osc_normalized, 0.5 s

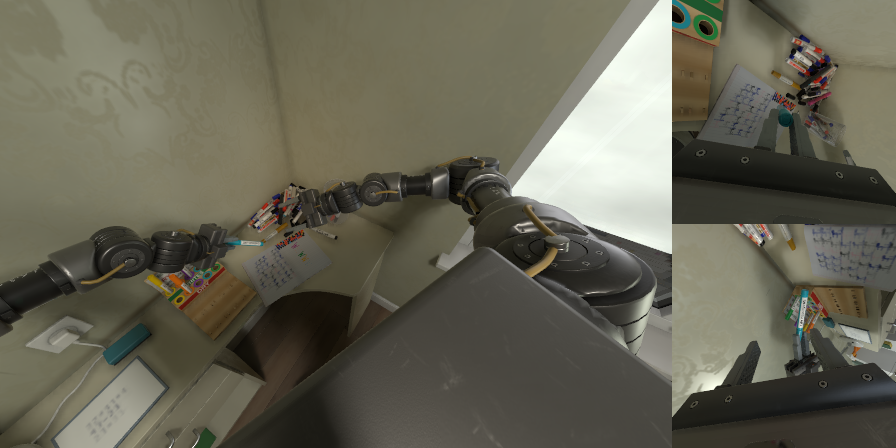R 595 -177 231, 50 76 -41, -76 16 -63, 70. L 623 1 198, 43 -51 -74, 33 -68 66, 17. Base. Camera 115 -42 758, 54 -36 -76, -56 -83 0

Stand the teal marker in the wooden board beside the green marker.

[-0.003, 0.003, -0.001, 0.000, 0.000, 0.000, -0.27, -0.064, 0.239, 0.004, 0.557, -0.101, 0.089, 1.00, 0.000, 0.000, 0.000]
